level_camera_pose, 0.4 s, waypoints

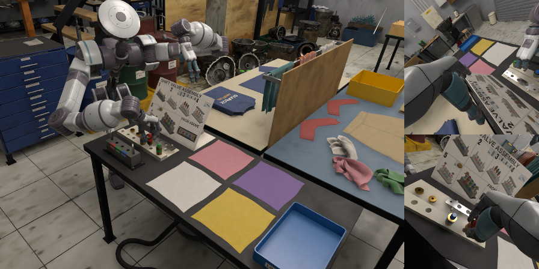R -230 850 1295, 0 100 0, 65 0 76, 19, tips 22 37 153, 30 75 155, 5 79 155. L -50 598 1546, 0 100 0, -54 0 84, 119, tips 22 14 152, 30 -130 154, 6 -130 154. Base. Camera 941, 3 53 85, 100 -5 0
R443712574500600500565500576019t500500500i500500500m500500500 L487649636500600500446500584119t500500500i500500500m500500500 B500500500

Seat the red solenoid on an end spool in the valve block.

R435703574500600500565500576005t501515496i499490497m500494498 L487649637
